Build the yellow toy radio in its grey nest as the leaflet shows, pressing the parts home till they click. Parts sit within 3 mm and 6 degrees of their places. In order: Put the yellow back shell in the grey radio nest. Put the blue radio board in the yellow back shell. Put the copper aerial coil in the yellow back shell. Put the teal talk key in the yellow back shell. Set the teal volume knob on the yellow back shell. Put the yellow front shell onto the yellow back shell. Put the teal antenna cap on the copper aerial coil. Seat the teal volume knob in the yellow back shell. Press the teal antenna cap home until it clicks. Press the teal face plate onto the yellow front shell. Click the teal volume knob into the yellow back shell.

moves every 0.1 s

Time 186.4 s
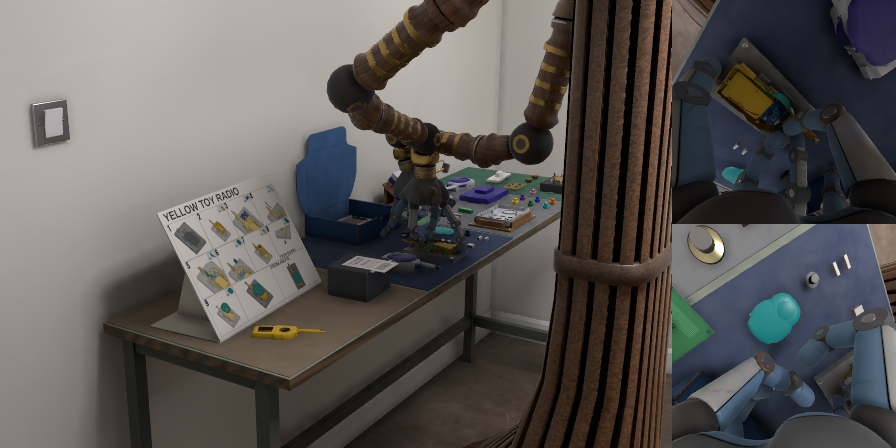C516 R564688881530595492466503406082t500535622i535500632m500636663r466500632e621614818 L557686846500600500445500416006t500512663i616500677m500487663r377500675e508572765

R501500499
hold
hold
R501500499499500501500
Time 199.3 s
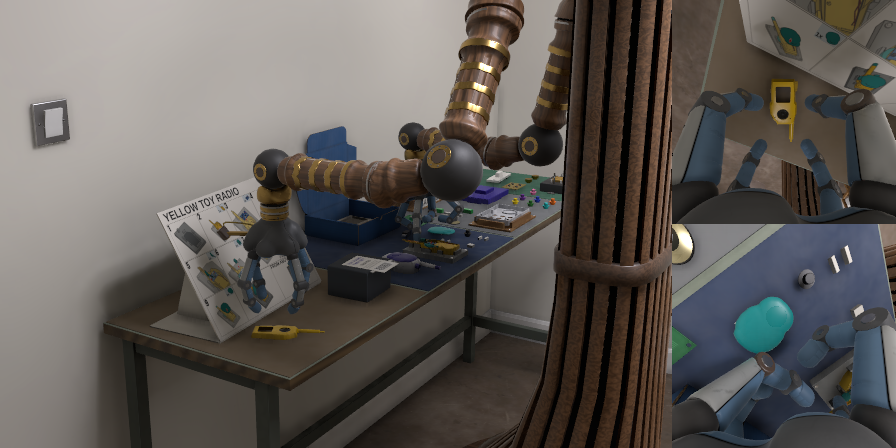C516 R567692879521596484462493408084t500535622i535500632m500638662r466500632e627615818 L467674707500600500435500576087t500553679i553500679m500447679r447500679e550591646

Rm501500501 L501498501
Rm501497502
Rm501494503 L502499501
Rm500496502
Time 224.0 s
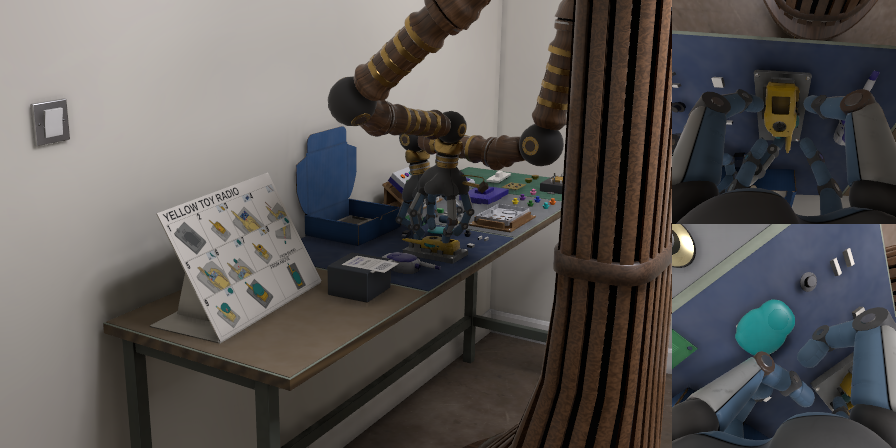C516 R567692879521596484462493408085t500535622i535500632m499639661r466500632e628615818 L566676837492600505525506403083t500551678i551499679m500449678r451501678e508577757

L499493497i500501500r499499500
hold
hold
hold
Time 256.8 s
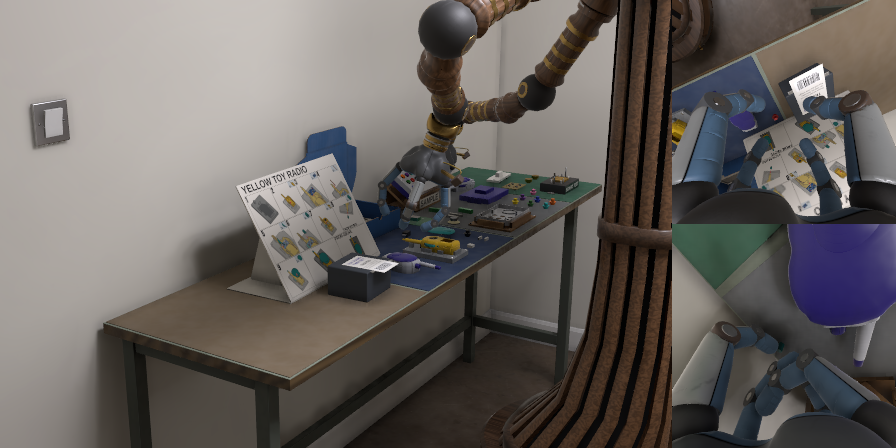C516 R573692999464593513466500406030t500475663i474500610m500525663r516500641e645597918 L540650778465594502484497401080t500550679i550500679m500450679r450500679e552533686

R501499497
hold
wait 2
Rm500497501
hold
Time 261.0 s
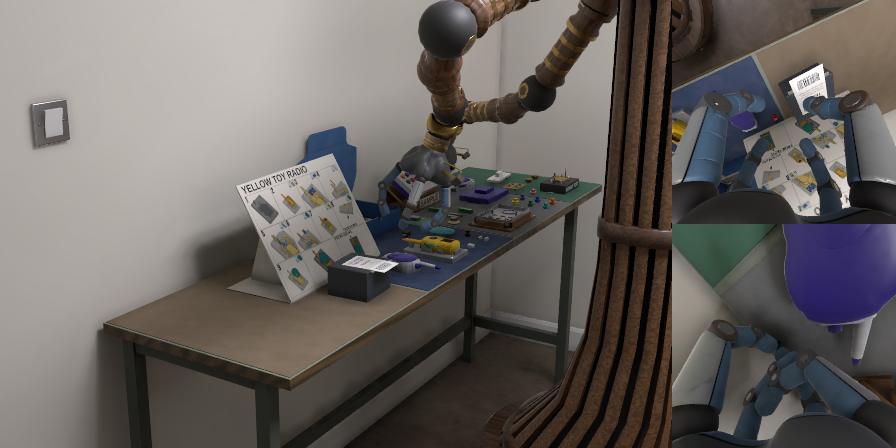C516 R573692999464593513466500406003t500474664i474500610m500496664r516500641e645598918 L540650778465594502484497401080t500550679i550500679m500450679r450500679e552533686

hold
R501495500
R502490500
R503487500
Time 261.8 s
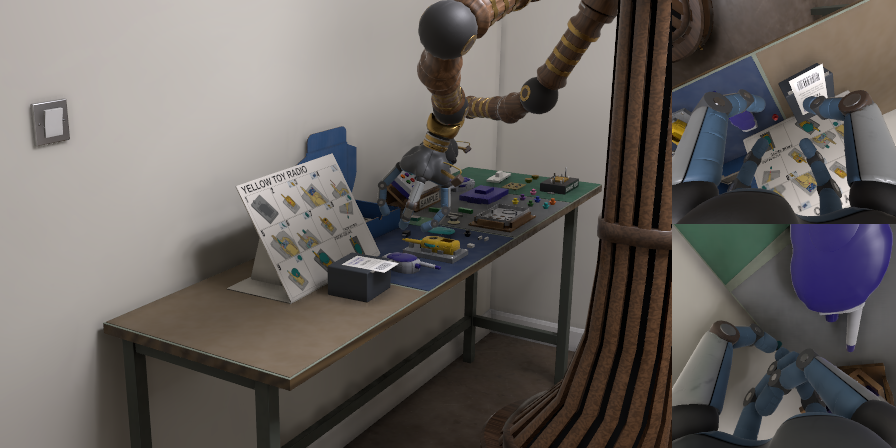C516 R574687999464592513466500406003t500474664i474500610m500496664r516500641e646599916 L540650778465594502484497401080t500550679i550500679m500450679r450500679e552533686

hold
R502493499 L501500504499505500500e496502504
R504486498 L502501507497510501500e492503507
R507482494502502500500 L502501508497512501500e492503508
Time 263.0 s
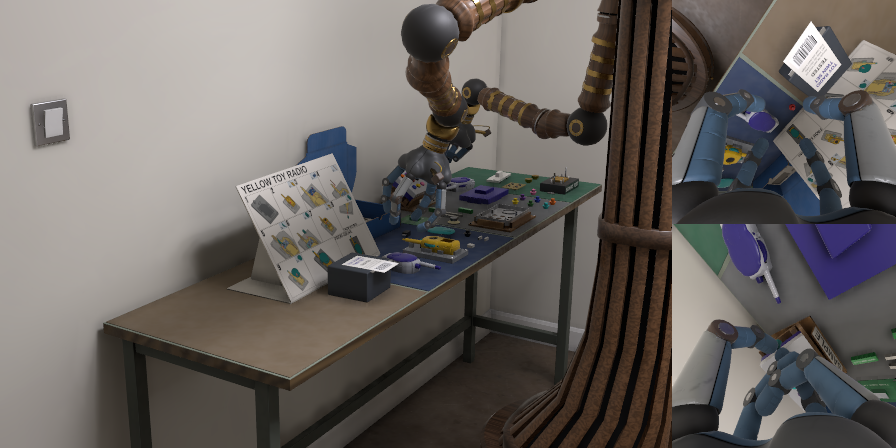C516 R583665980469589532451514414002t500475663i474500610m500496664r516500641e673616883 L540652787465594507441484421080t500550679i550500679m500450679r450500679e544535694

R499499441496501502500 L501501510497512501500e490500510
R498501441495500501500 L501501509497512501500e491500509
R497503441495500501500 L502501507497511501500e491499509
R497505441494500502500 L502500505498507500500e494499506
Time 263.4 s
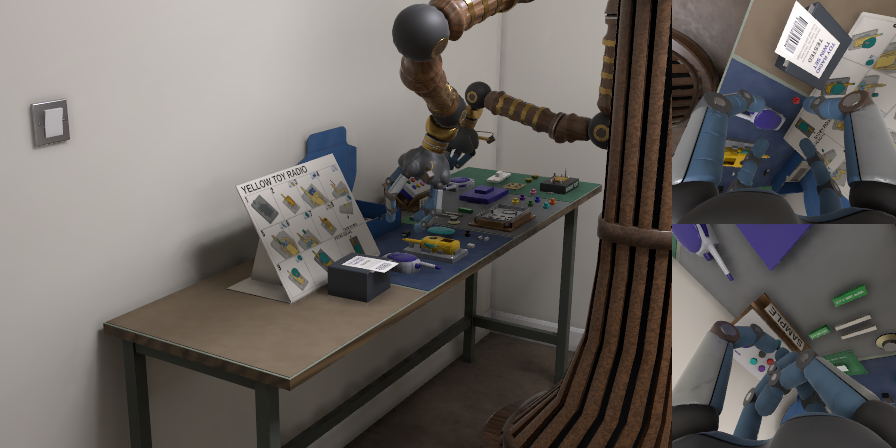C516 R582666954467590527450508414002t500474663i474500610m500496664r516500641e686617875 L540653791466594508429480432080t500550679i550500679m500450679r450500679e540535698

R498506441494499502500 L501499502e497499503
R499506442494499502500
R500507442494499501500
R501508442494499501500
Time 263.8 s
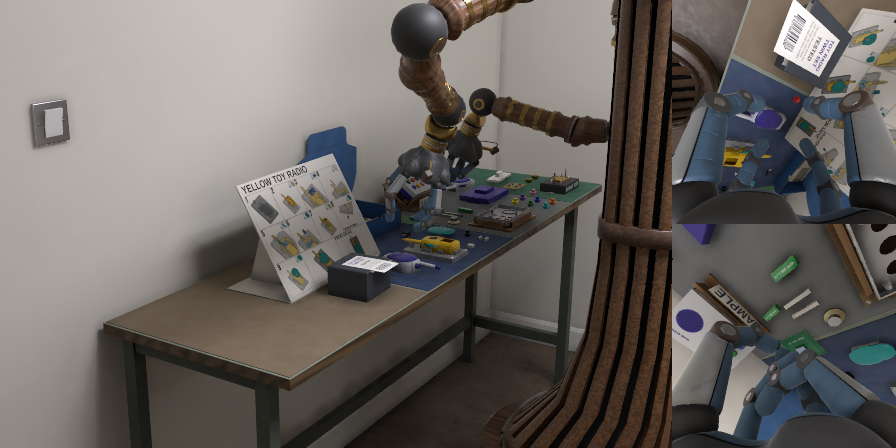C516 R581669928465592520451500413002t500474663i474500610m500496664r516500641e697617870 L540653791466594509428480433080t500550679i550500679m500450679r450500679e540535699

R503508442494500501500
R505508442494500501500
R506509442495500501500
R507509443496500501500
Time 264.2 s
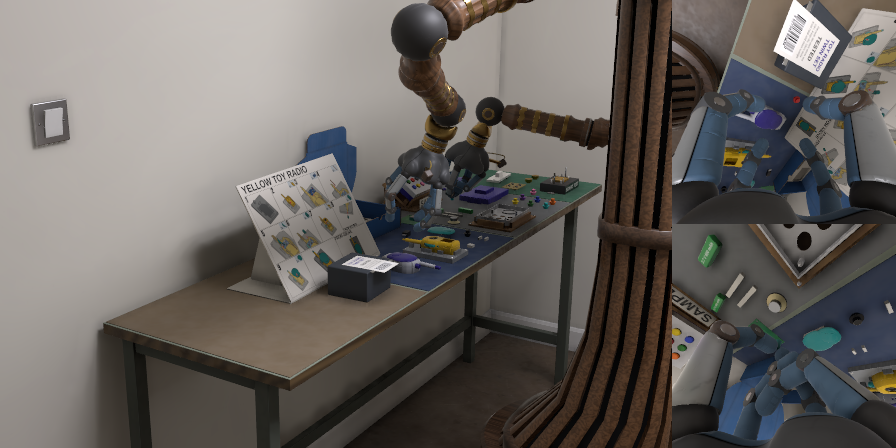C516 R582673902464592514450494413002t500474663i474500610m500496664r516500641e707615866 L540653791466594509428480433080t500550679i550500679m500450679r450500679e540535699

R509509443497500500500
R511509443498501500500
R512509443
R513509443500502500500
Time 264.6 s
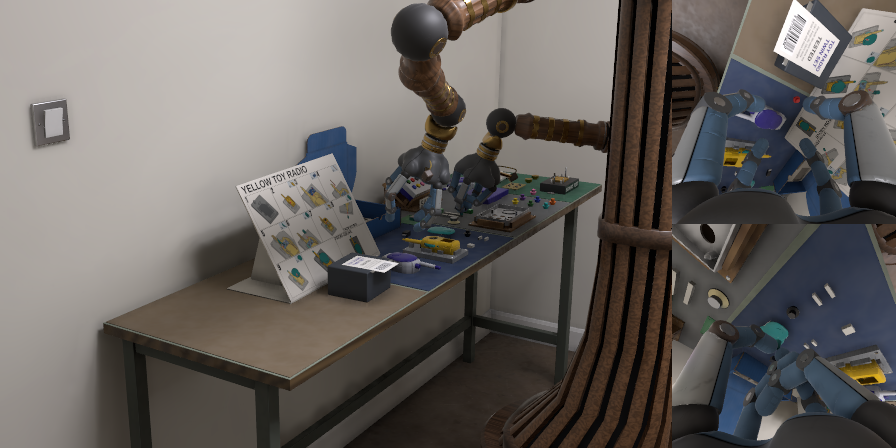C516 R586677877464592513449492414002t500474663i474500610m500496664r516500641e715614864 L540653791466594509428480433080t500550679i550500679m500450679r450500679e540535699

R513510444502502499500
R514510447503502499500
R513510451504503500500
R510509462505502501500
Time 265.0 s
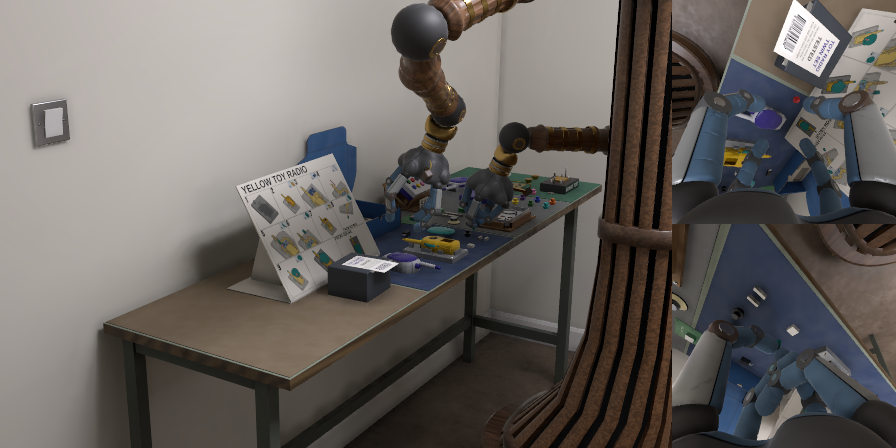C516 R591681854466592520445497416002t500475663i474500610m500496664r516500641e717613863 L540653791466594509428480433080t500550679i550500679m500450679r450500679e540535699

R507508474504501500500
R505509485
R503511494500500500500
R502509499
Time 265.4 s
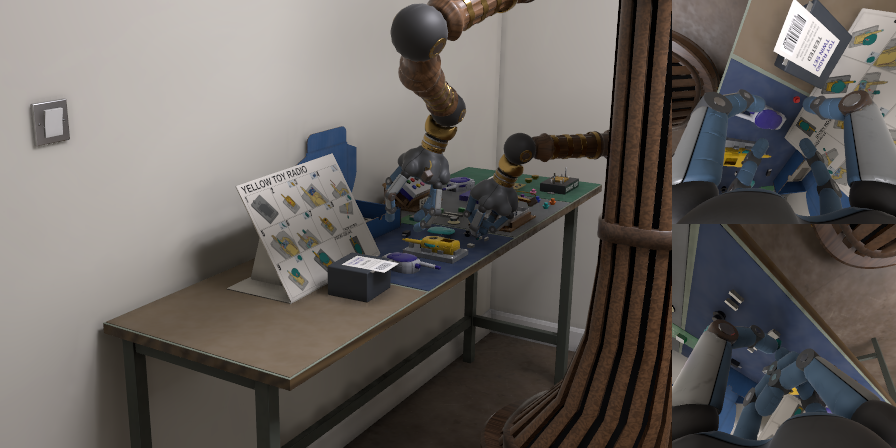C516 R592686849466591523445500417002t500474663i474500610m500496664r516500641e716613863 L540653791466594509428480433080t500550679i550500679m500450679r450500679e540535699

hold
R502500500
hold
hold
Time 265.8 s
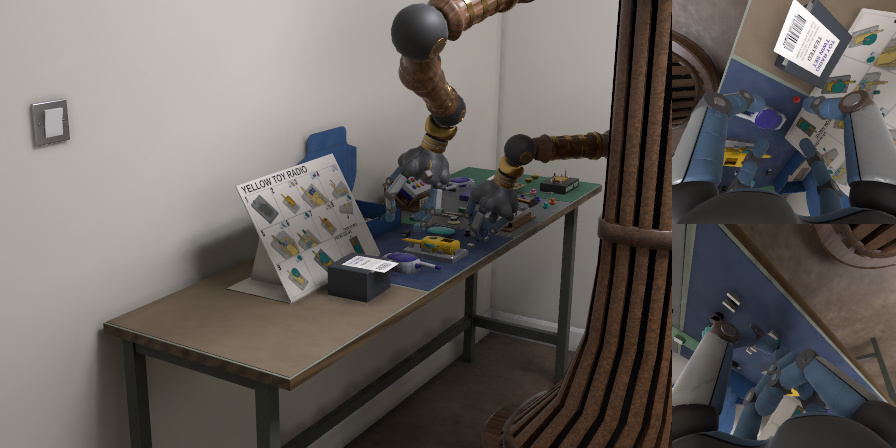C516 R593686849466591522445500417002t500474663i474500610m500496664r516500641e716613863 L540653791466594509428480433080t500550679i550500679m500450679r450500679e540535699

hold
hold
L501499501
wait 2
R500506502500501500500
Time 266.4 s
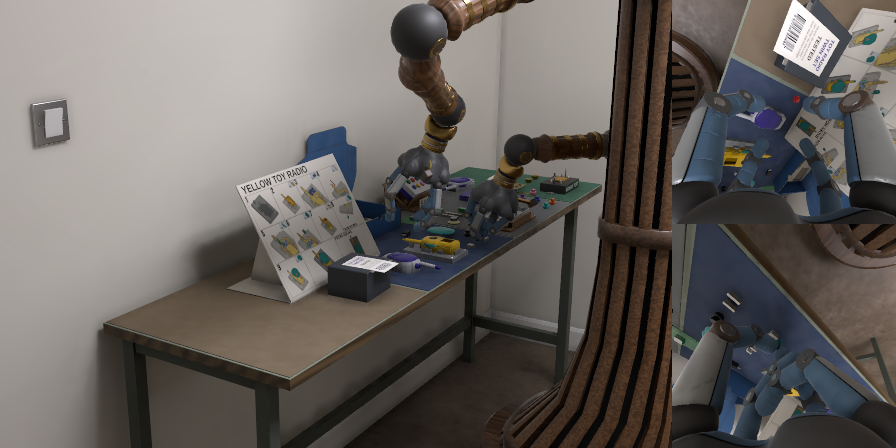C516 R593686849466591522445500417002t500474663i474500610m500496664r516500641e716613863 L540653791466594509428480433080t500550679i550500679m500450679r450500679e540535699

R499511504500501499500
R498511505499500497500
R497508505497500496500
R496503505495500493500
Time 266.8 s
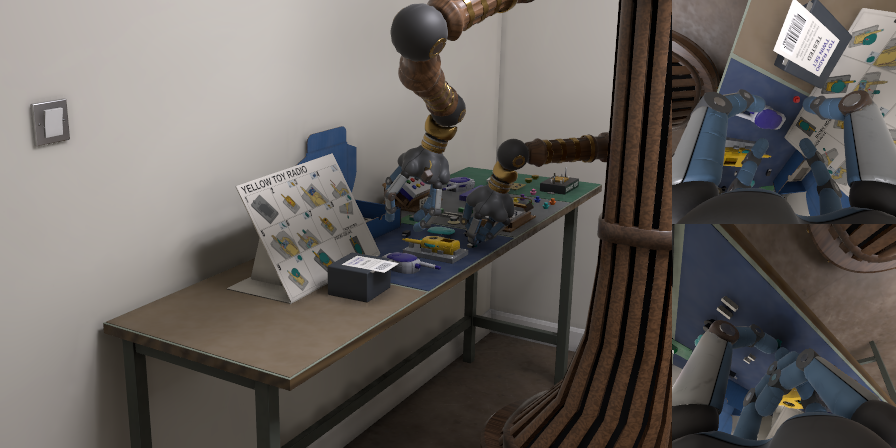C516 R591691851471594520444500417002t500475663i474500610m500496664r516500641e713614864 L540653791466594509428480433080t500550679i550500679m500450679r450500679e540535699

R496499505493500490500
R495498505491500487500
R495499504491500486500
R494500504491500487500
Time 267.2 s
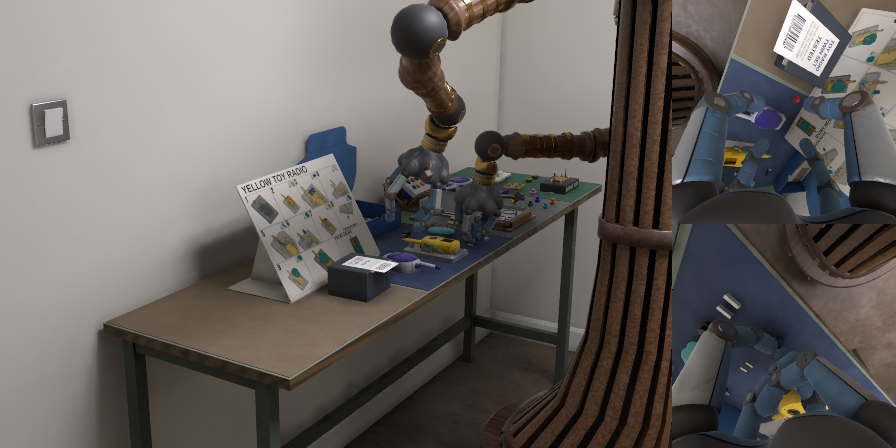C516 R589691852489599508444500417002t500475663i474500610m500496664r516500641e702616865 L540653791466594509428480433080t500550679i550500679m500450679r450500679e540535699

R494500505492500488500
R495500504495500491500
R496499504497500495500
R499499502498500498500
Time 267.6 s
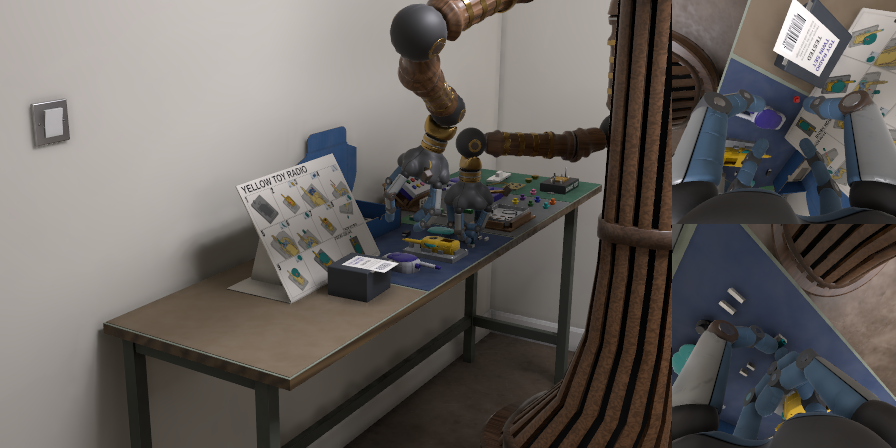C516 R587691854500600501444500417002t500474663i474500610m500496664r516500641e691617866 L540653791466594509428480433080t500550679i550500679m500450679r450500679e540535699

hold
R501500500
hold
hold
hold
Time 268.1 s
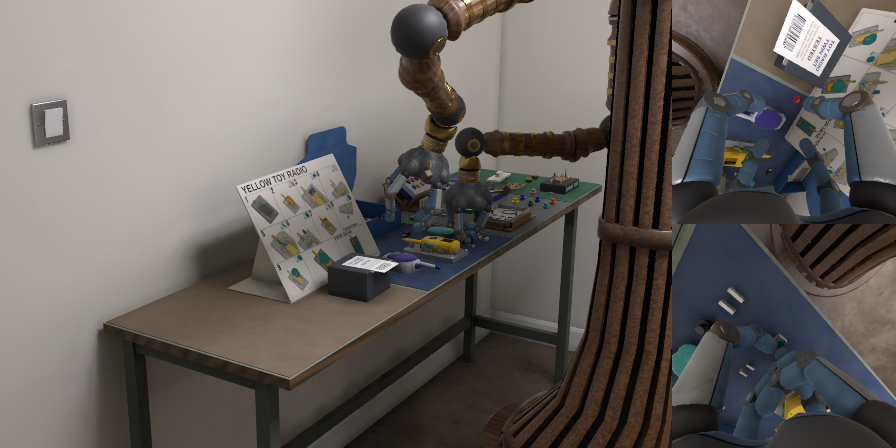C516 R587691853500600500444500417002t500474663i474500610m500496664r516500641e691617867 L540653791466594509428480433080t500550679i550500679m500450679r450500679e540535699

R501495500
R501490501
R498486501500500501500
R493484501500500502500
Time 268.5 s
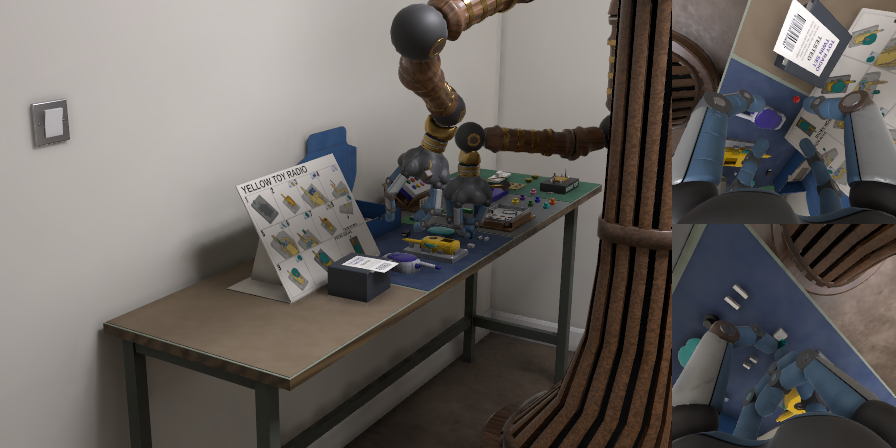C516 R586687854499600500444500417002t500474663i474500610m500496664r516500641e691617867 L540653791466594509428480433080t500550679i550500679m500450679r450500679e540535699

R482480503499500504500
R471477504499500506500
R467477505499500507500
R467481504499500506500
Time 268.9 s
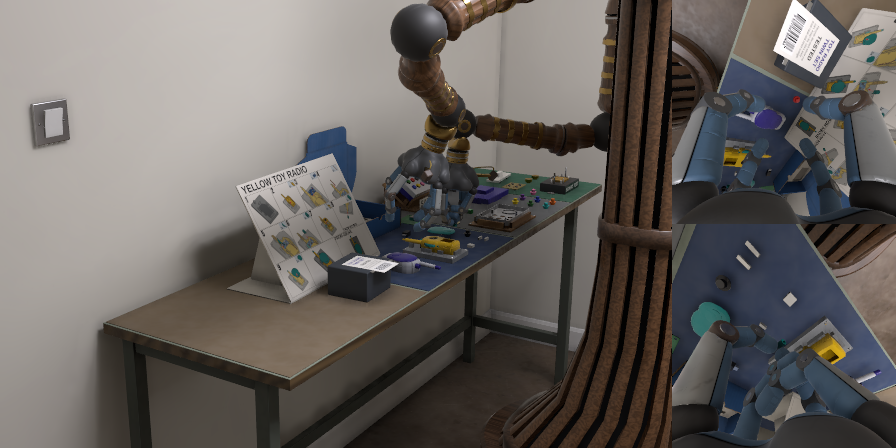C516 R573678855490600499444494417002t500474663i474500610m500496664r516500641e685617868 L540653791466594509428480433080t500550679i550500679m500450679r450500679e540535699

R465487501499500505500
R462493498500500504500
R456499493500500501500
R451504490500499497500
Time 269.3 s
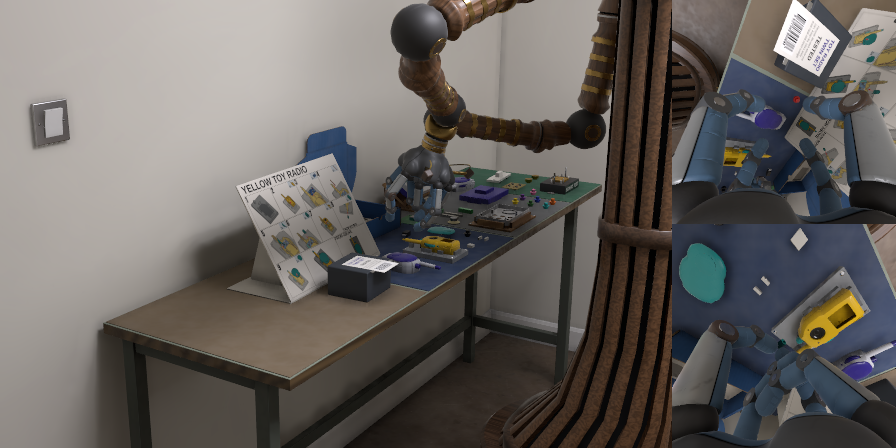C516 R555676854488599499444493417002t500475663i474500610m500496664r516500641e669616871 L540653791466594509428480433080t500550679i550500679m500450679r450500679e540535699

R452507489501500494500
R459508489501500493500
R471507491500500494500
R482504494500500496500
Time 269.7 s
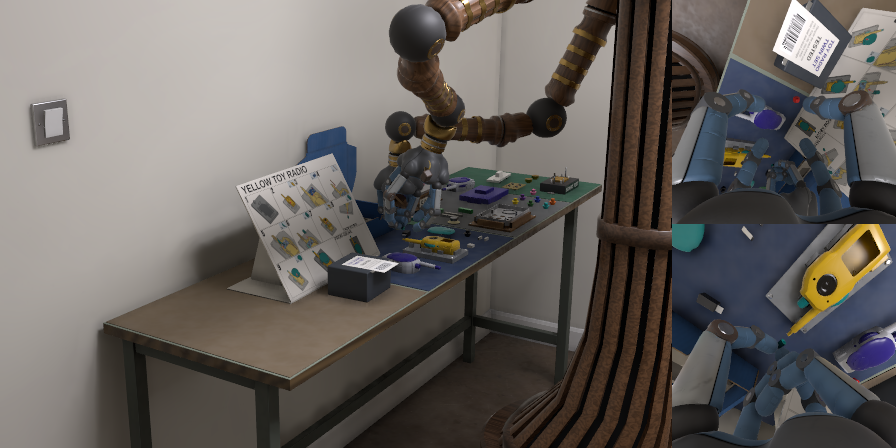C516 R538680850499600500444500417002t500475663i474500610m500496664r516500641e643608873 L540653791466594509428480433080t500550679i550500679m500450679r450500679e540535699

R493501498500500498500
R500499499
hold
hold
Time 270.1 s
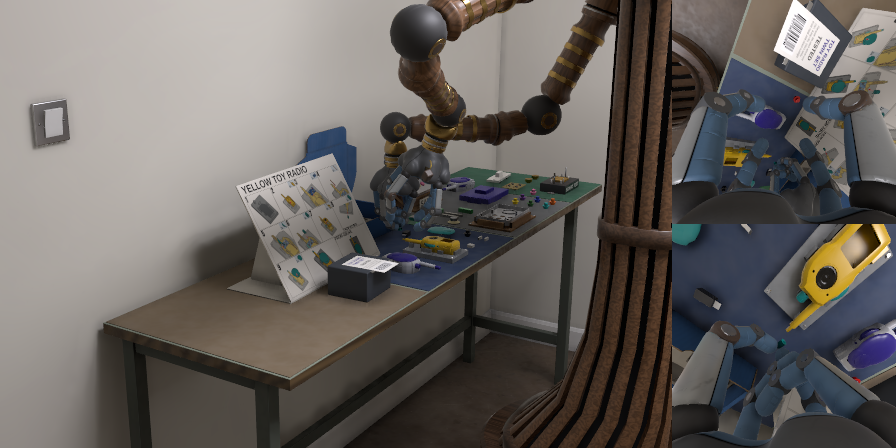C516 R537680849500600501444500417002t500474663i474500610m500496664r516500641e639606873 L540653791466594509428480433080t500550679i550500679m500450679r450500679e540535699

hold
R501504500500499500500
R502509500
R503511499499499500500
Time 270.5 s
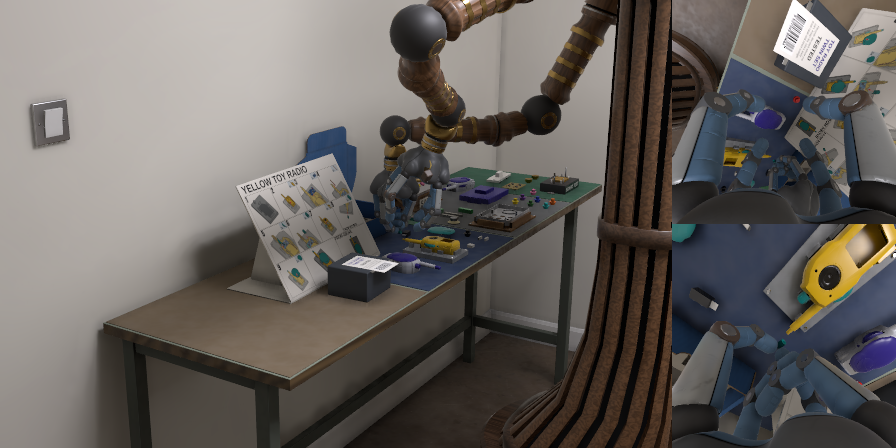C516 R537683849500600500445500416002t500474663i474500610m500496664r516500641e639606873 L540653791466594509428480433080t500550679i550500679m500450679r450500679e540535699

R503510499
R503508500500499501500
R502505500
R502502500500500500500
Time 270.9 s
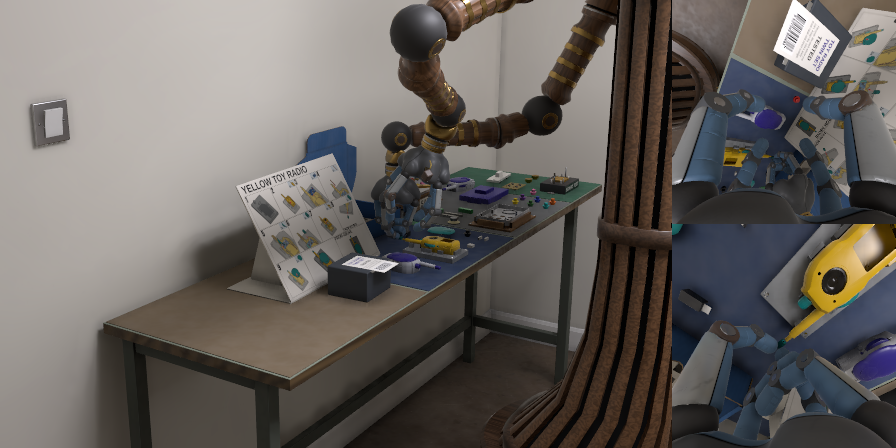C516 R538686849500600500446500416002t500474663i474500610m500496664r516500641e639606873 L540653791466594509428480433080t500550679i550500679m500450679r450500679e540535699

R501500500
hold
hold
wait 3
R501498501
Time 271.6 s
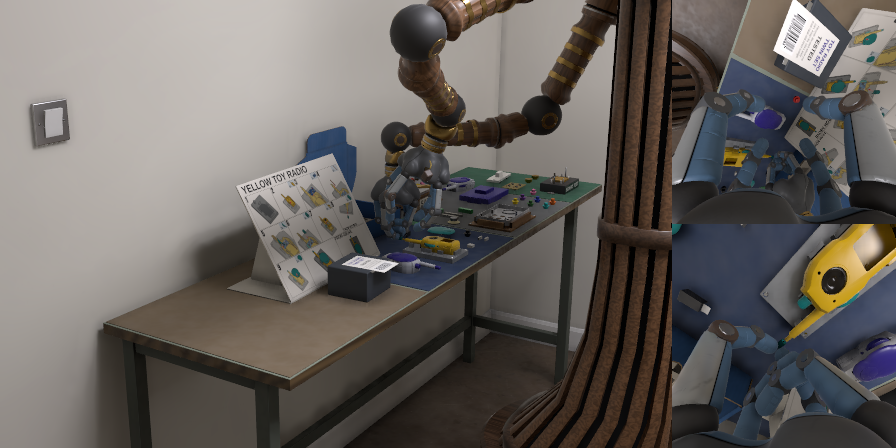C516 R538686849500600500446500416002t500475663i474500610m500496664r516500641e639606873 L540653791466594509428480433080t500550679i550500679m500450679r450500679e540535699

hold
hold
hold
R502500499
hold
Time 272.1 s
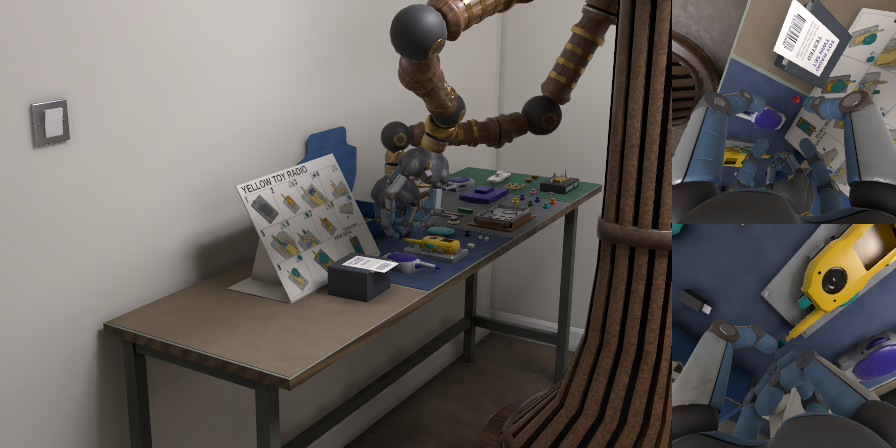C516 R538686849500600500446500416002t500474663i474500610m500496664r516500641e639606873 L540653791466594509428480433080t500550679i550500679m500450679r450500679e540535699

R502501498
hold
R502500499
hold
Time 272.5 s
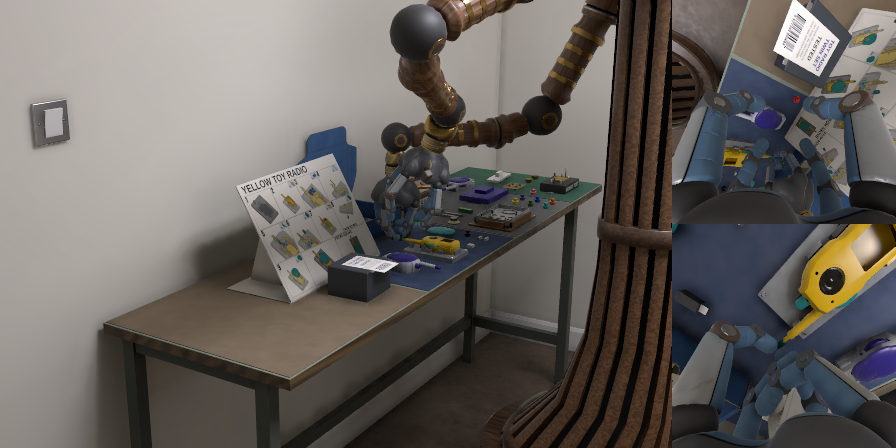C516 R538687848500600500446500416002t500474663i474500610m500496664r516500641e639606872 L540653791466594509428480433080t500550679i550500679m500450679r450500679e540535699

hold
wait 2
R502499501
hold
hold
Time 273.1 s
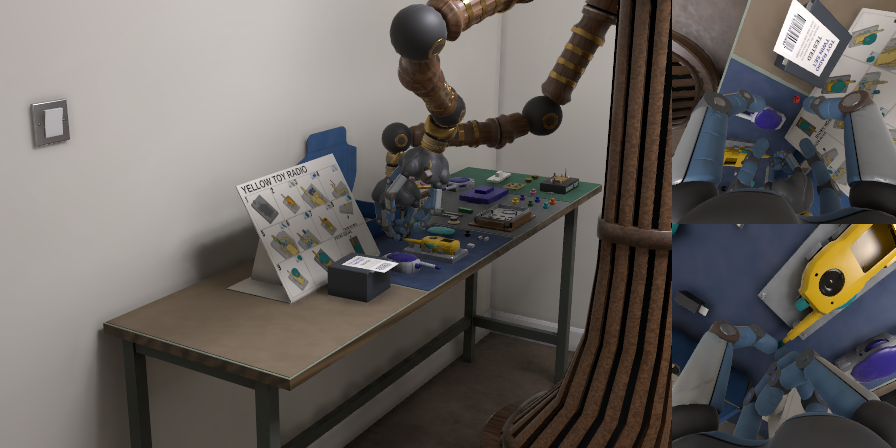C516 R538687848500600500446500416002t500474663i474500610m500496664r516500641e640606873 L540653791466594509428480433080t500550679i550500679m500450679r450500679e540535699

hold
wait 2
R502499500
hold
R502499499
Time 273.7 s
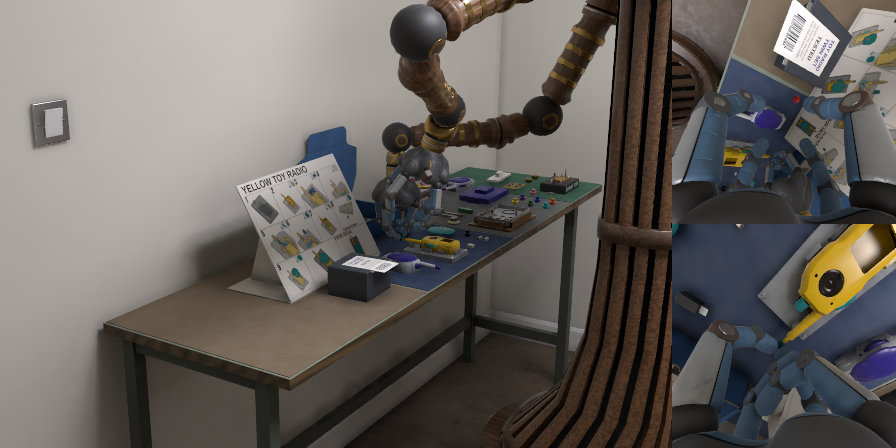C516 R538687848500600500446500416002t500475663i474500610m500496664r516500641e640606872 L540653791466594509428480433080t500550679i550500679m500450679r450500679e540535699

R502499499
hold
hold
hold
R502499500501500502500
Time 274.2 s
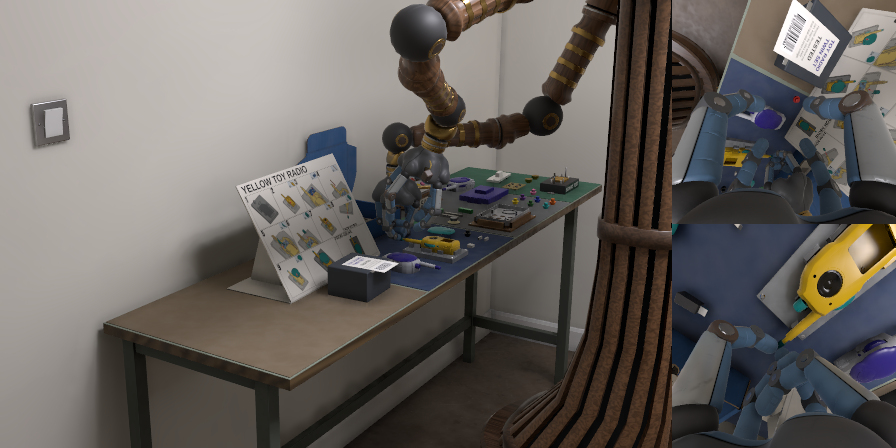C516 R539687848500600500446500416002t500474663i474500610m500496664r516500641e640606872 L540653791466594509428480433080t500550679i550500679m500450679r450500679e540535699

R503498500502500504500
R503498499502500504500
R503499499503500504500
R503499499503500504500
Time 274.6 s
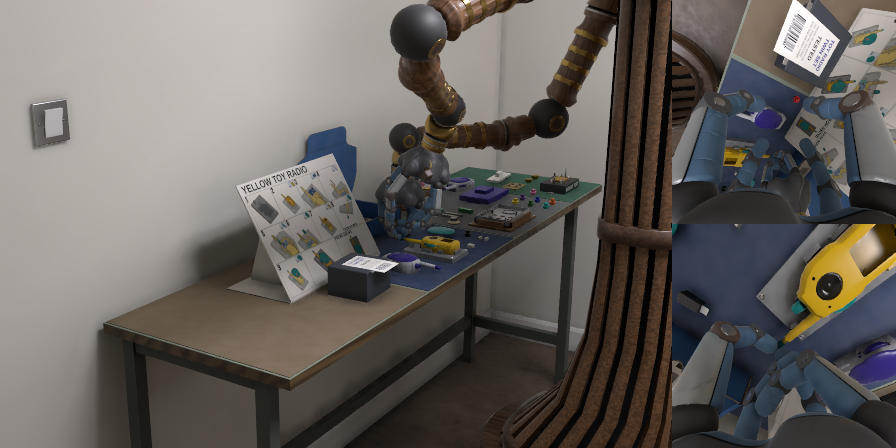C516 R539686847494600504446500416002t500474663i474500610m500496664r516500641e644608872 L540653791466594509428480433080t500550679i550500679m500450679r450500679e540535699

R503499500502500503500
R503499499501500502500
R503499499
R504499498500500501500
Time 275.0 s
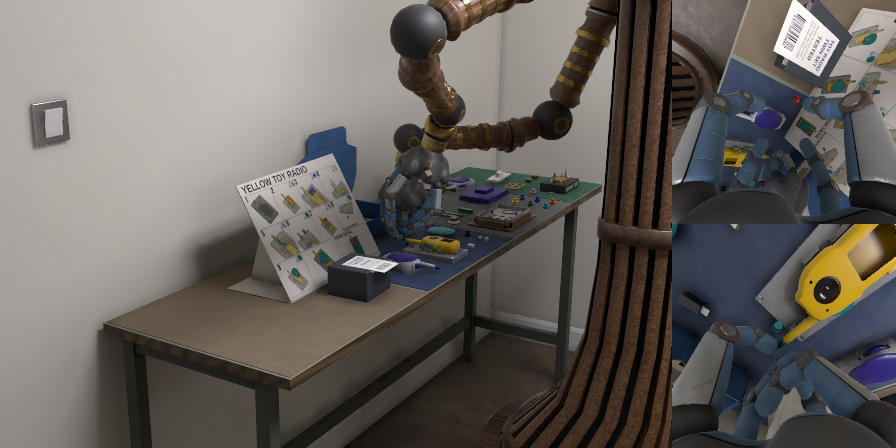C516 R540686847491599505446500416002t500474663i474500610m500496664r516500641e646609871 L540653791466594509428480433080t500550679i550500679m500450679r450500679e540535699

R504499498500500501500
hold
hold
hold
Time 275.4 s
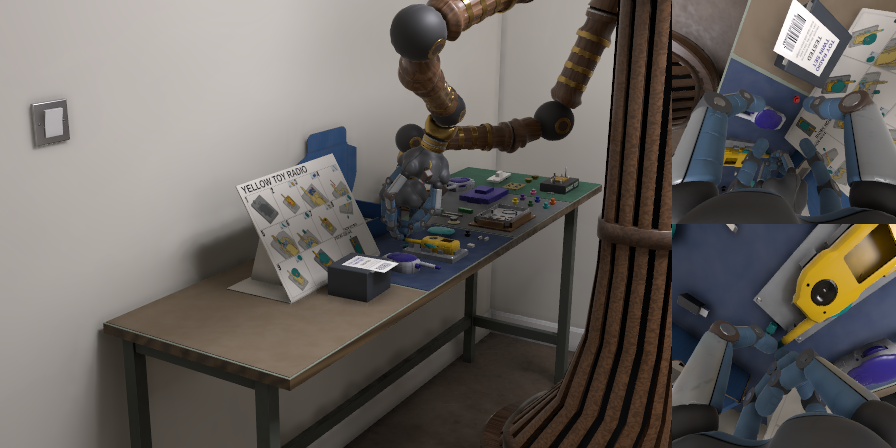C516 R540686846491599506446500416002t500474663i474500610m500496664r516500641e647610871 L540653791466594509428480433080t500550679i550500679m500450679r450500679e540535699

hold
Rm500506505
hold
Rm500506505
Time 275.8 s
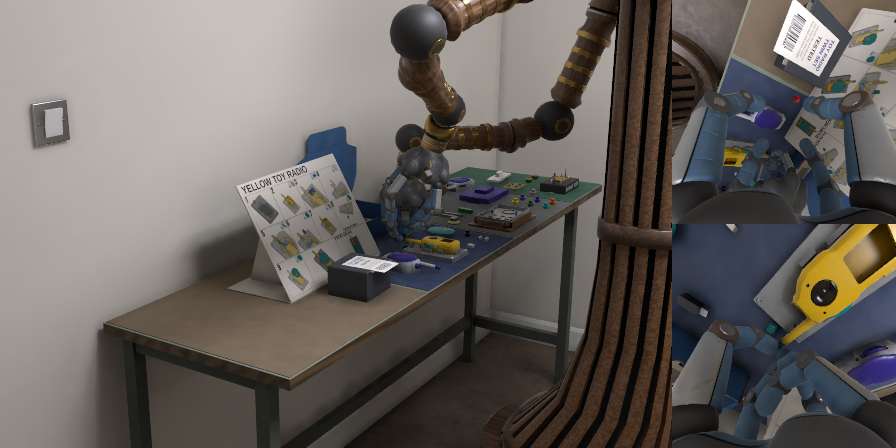C516 R540686846491599506446500416006t500475663i474500610m500501668r516500641e647610871 L540653791466594509428480433080t500550679i550500679m500450679r450500679e540535699

Rm500507505
Rm500507505
Rm500507504
Rm500506503
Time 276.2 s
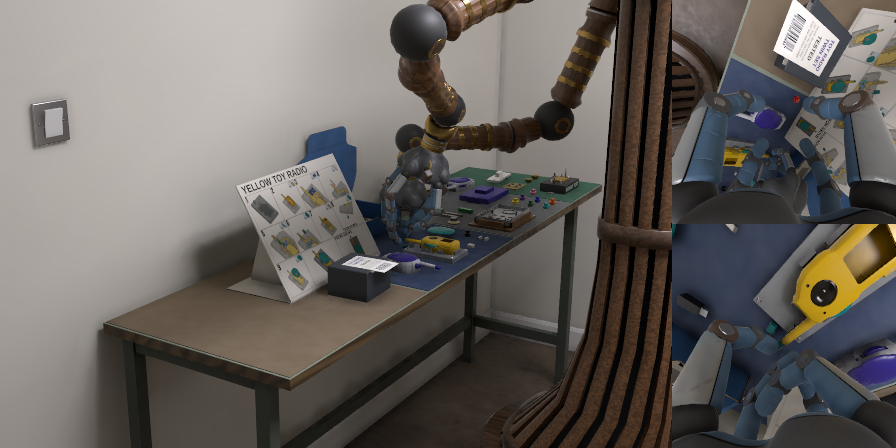C516 R540686846491599506446500416013t500476663i474500610m500508673r516500641e647610871 L540653791466594509428480433080t500550679i550500679m500450679r450500679e540535699

Rm500505502
Rm500505502
Rm500505502
Rm500506502
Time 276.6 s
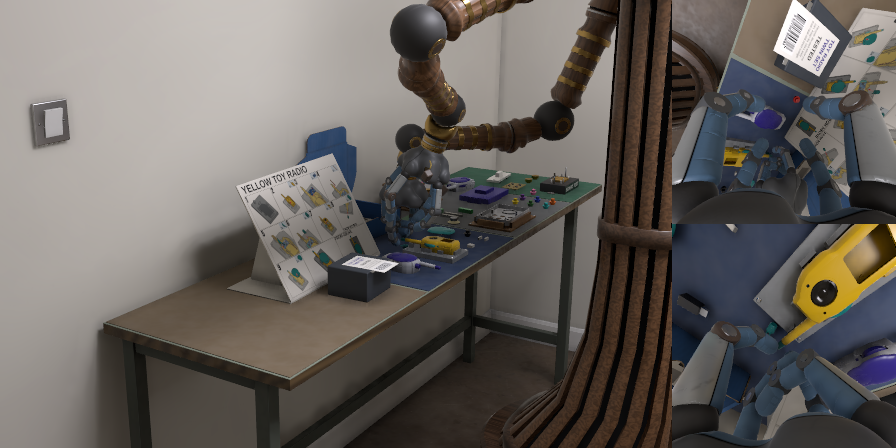C516 R540686846491599506446500416020t500475663i474500610m500515675r516500641e647610871 L540653791466594509428480433080t500550679i550500679m500450679r450500679e540535699

Rm500506502
R502498501m500506502
R502492501m500506502
R502486501m500506502
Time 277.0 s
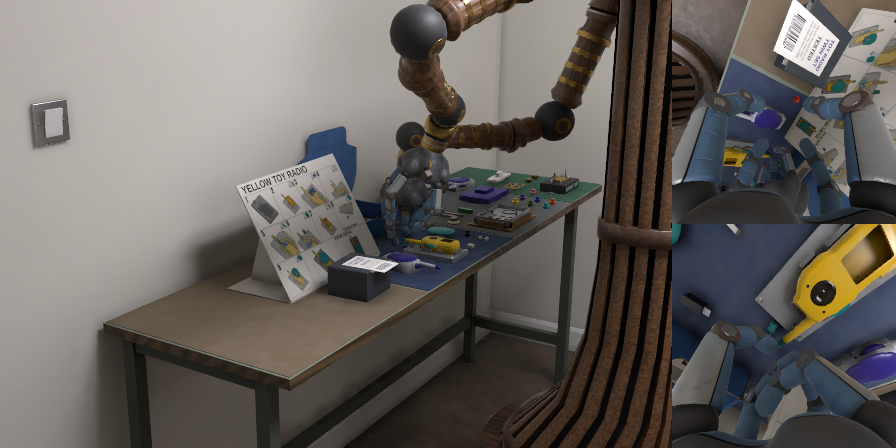C516 R541684847491599505446499416027t500476663i474500610m500522678r516500641e648610871 L540653791466594509428480433080t500550679i550500679m500450679r450500679e540535699

R504483503498504500500
R506484505495509499500m500502501
R509490507491516498500
R512498509488521497500
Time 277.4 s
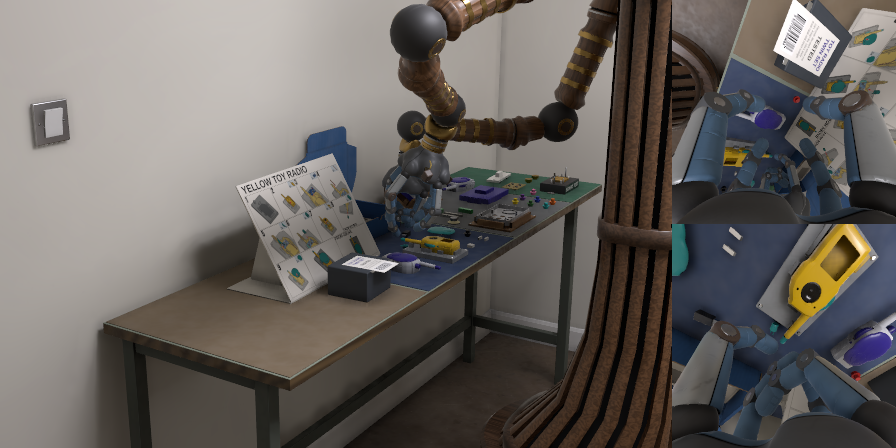C516 R543679849492600497431493428030t500476663i474500610m500525679r516500641e650611872 L540653791466594509428480433080t500550679i550500679m500450679r450500679e540535699

R514502510487524497500
R514501510487524497500
R514501510486524497500
R514502510486524497500
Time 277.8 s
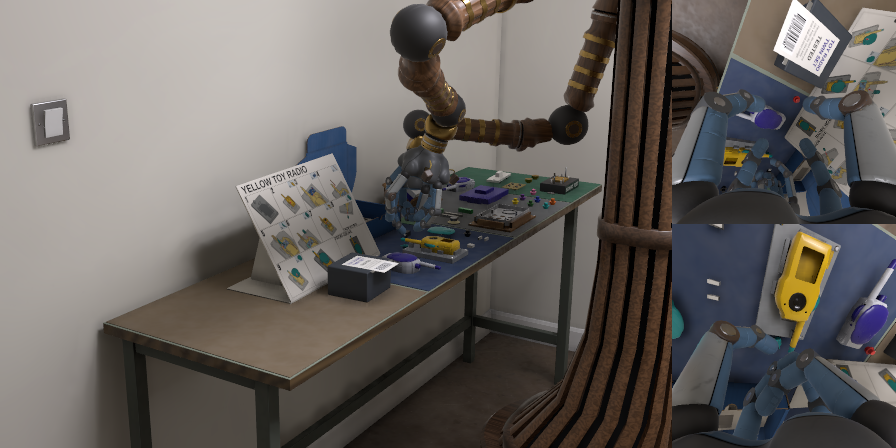C516 R549680852492597479410484460030t500476663i474500610m500525679r516500641e658613873 L540653791466594509428480433080t500550679i550500679m500450679r450500679e540535699

R513503509487524498500
R510504507488522498500
R506505504490517498500
R503505502492512498500
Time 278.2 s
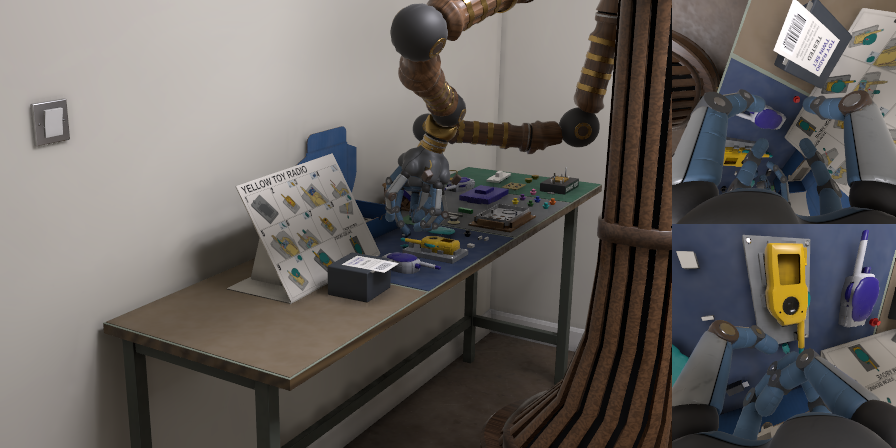C516 R552682854487593466402483491030t500476663i474500610m500525679r516500641e665615874 L540653791466594509428480433080t500550679i550500679m500450679r450500679e540535699

R501503501496507499500
hold
hold
R502505500
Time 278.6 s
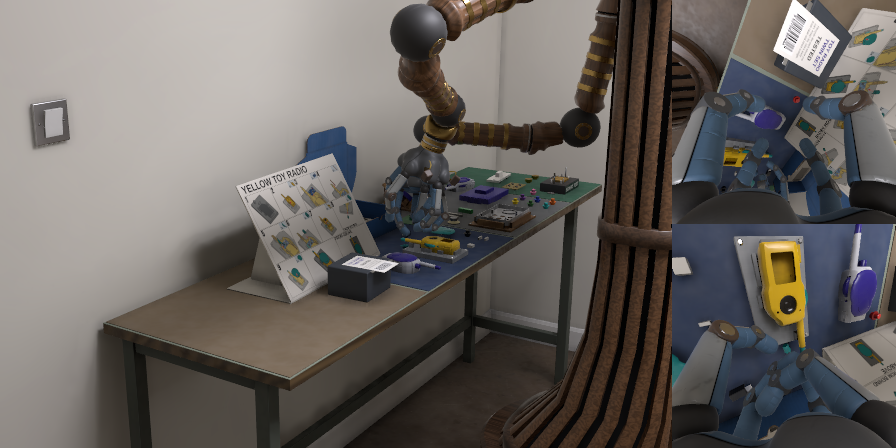C516 R552683854486593465401484496030t500475663i474500610m500525679r516500641e666615874 L540653791466594509428480433080t500550679i550500679m500450679r450500679e540535699

R502511500
R501512499
R501509499
R501507500
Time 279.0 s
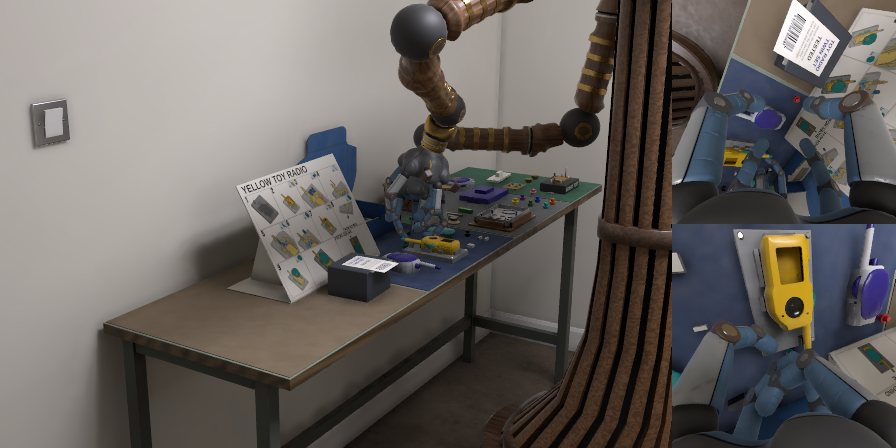C516 R552688854487593465401484495030t500475663i474500610m500525679r516500641e666615874 L540653791466594509428480433080t500550679i550500679m500450679r450500679e540535699

R501505500
hold
Rm499502501
R502502500500500500500m499503501
Rm498504502
R502501500
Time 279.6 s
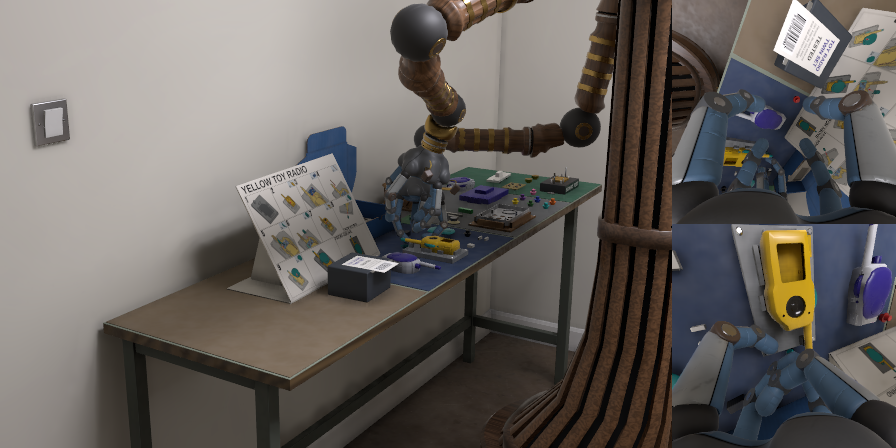C516 R552688854486592465402483496029t500476663i474500610m501524678r516500641e666615874 L540653791466594509428480433080t500550679i550500679m500450679r450500679e540535699

R500501501m497504502
R497500502m496504502
R495500502
R494500502m497505502
